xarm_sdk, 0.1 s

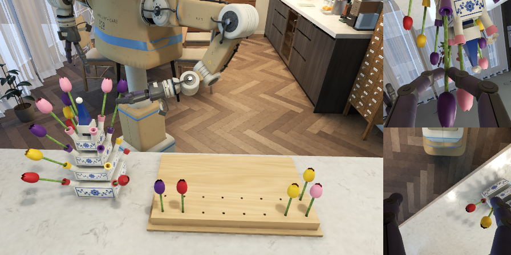R 282 37 340, 0 0 -100, 0 100 0, 126, tips 0 -74 146, 0 74 147. L 298 335 302, 82 -55 -15, 57 79 24, 1, tips 0 8 146, 0 -10 147. Base. Camera 678 1019 714, -59 -57 -57, -69 73 0
right.set_servo_cartesian([281.9, 37.0, 340.3, -179.9, -0.1, -180.0])
right.set_gripper_position(850)
right.move_thumb(0.0, -74.4, 146.1)
right.move_index(0.0, 73.6, 146.7)
left.set_servo_cartesian([297.9, 334.9, 302.1, 121.7, 73.6, 86.8])
left.set_gripper_position(7)
left.move_thumb(0.0, 7.9, 145.9)
left.move_index(0.0, -9.8, 146.7)
base.move(0.0, 0.0, 0.0)

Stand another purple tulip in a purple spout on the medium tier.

right.set_servo_cartesian([282.1, 37.0, 340.3, -179.9, -0.1, -180.0])
left.set_servo_cartesian([306.4, 335.5, 285.5, 124.6, 73.4, 89.6])
left.set_gripper_position(0)
left.move_thumb(0.0, 1.5, 143.2)
left.move_index(0.0, -1.5, 142.7)
base.move(-0.1, 0.0, 0.0)
